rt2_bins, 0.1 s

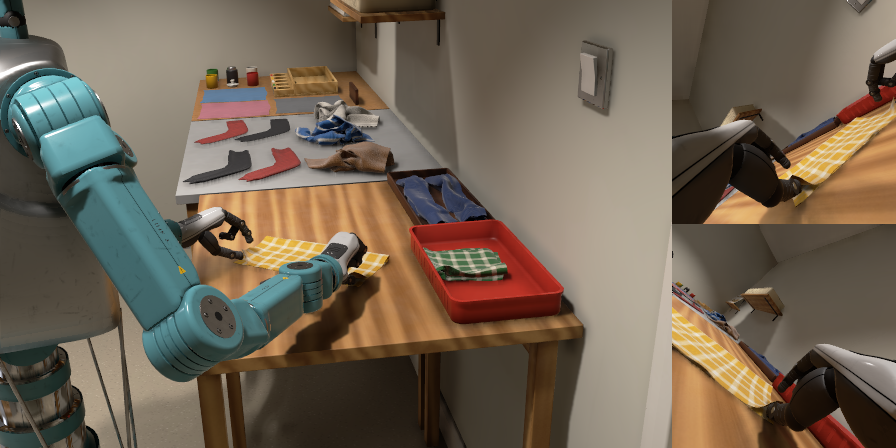R 547 -152 30, 60 38 -71, 64 32 70, 10, tips 15 29 124, 15 65 125, 7 43 74. L 428 63 32, 71 -6 -70, -70 -19 -69, 10, tips 15 -29 124, 15 -65 125, 7 -43 74. Base. Camera -123 -1186 603, 49 79 -37, 84 -53 -3

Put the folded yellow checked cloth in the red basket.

0 127 127 129 128 128 128 228 128 128 128 128 128 128 128 128 128 126 127 128 128 128 128 228 128 128 128 128 128 128 128 128 128 128 128 128
